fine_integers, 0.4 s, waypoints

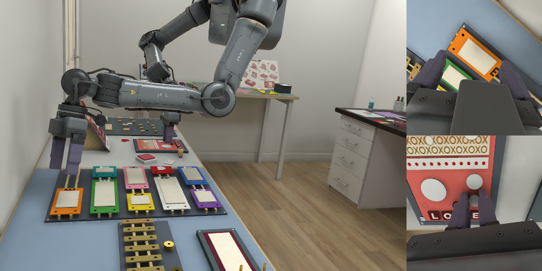R 215 -130 842, 0 0 -100, 17 -99 0, 18. L 567 390 927, 13 30 -95, 45 -87 -21, 94. Base. Camera 475 1273 1276, -27 -92 -27, -96 25 10
21519,-13009,84180,-31290,-2706,-52,1836,56663,38996,92668,-27924,-6342,-2852,9400,0,0,0

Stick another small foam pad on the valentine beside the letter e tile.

21544,-12942,84281,-31282,-2698,-56,3136,56634,39007,92714,-27923,-6341,-2853,9400,53,2,0
